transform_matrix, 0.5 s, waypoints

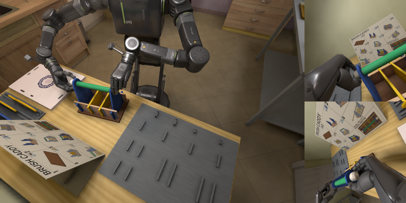R 462 -246 180, 8 100 2, 69 -5 -72, 38, tips 15 20 125, 21 73 126, 4 73 125, -12 74 122, -27 76 109. L 476 -9 185, 41 -17 -90, -90 6 -42, 14, tips 15 -25 124, 15 -64 125, 7 -45 63, -10 -43 56, -22 -42 51. Base. Camera 868 255 720, -56 -12 -82, -19 98 -1
right matrix: 0.715 0.694 0.085 0.462 -0.072 -0.048 0.996 -0.246 0.696 -0.718 0.015 0.180; gripper: 0.038; thumb: 0.015 0.020 0.125; index: 0.021 0.073 0.126; middle: 0.004 0.073 0.125; ring: -0.012 0.074 0.122; little: -0.027 0.076 0.109
left matrix: -0.130 -0.905 0.406 0.476 -0.983 0.063 -0.173 -0.009 0.131 -0.421 -0.898 0.185; gripper: 0.014; thumb: 0.015 -0.025 0.124; index: 0.015 -0.064 0.125; middle: 0.007 -0.045 0.063; ring: -0.010 -0.043 0.056; little: -0.022 -0.042 0.051
base: 0.000 0.000 0.000

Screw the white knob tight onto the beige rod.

right matrix: -0.179 0.980 0.090 0.460 -0.011 -0.094 0.996 -0.247 0.984 0.177 0.028 0.181; thumb: 0.015 0.019 0.125; ring: -0.012 0.073 0.122
left matrix: -0.129 -0.905 0.406 0.476 -0.983 0.063 -0.172 -0.009 0.130 -0.421 -0.898 0.185; gripper: 0.000; thumb: 0.016 -0.045 0.119; index: 0.018 -0.043 0.118
